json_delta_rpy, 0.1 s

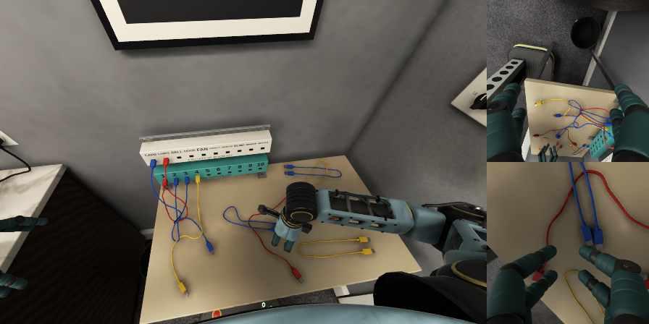R 289 -165 865, 0 1 -100, 84 -54 0, 27, tips 19 -21 131, 19 22 131, -19 22 131, -19 -22 131. L 303 440 1021, 5 -26 -96, 99 16 1, 112, tips 18 66 131, 19 -66 131, -19 -66 131, -19 66 131. Base. Camera 127 -12 1449, 63 -11 -77, -17 -99 0

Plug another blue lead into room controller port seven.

{"right": {"position": {"x": 15.7, "y": 1.7, "z": -7.4}, "rotation": {"roll": -0.1, "pitch": -0.1, "yaw": 5.2}}}
